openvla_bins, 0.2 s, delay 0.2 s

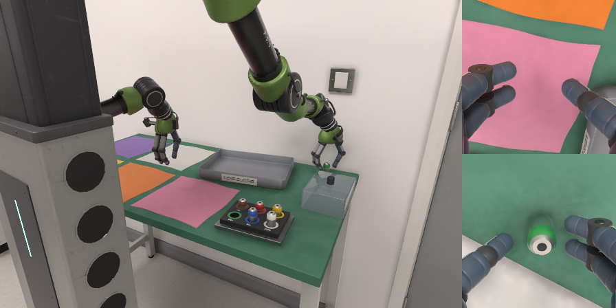R 365 39 1131, 0 94 35, -98 7 -18, 44, tips 0 -31 145, 12 30 147, -12 30 146. L -208 10 1004, 0 94 34, 41 -31 86, 39, tips 0 29 145, 12 -27 146, -12 -28 146. Base. Camera 469, 0 -94 -35

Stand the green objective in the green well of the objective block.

128 128 128 128 128 128 61 128 131 128 128 124 128 128 126 128 128 128 128 128 128 128 80 128 128 128 128 128 128 128 128 128 128 128 128
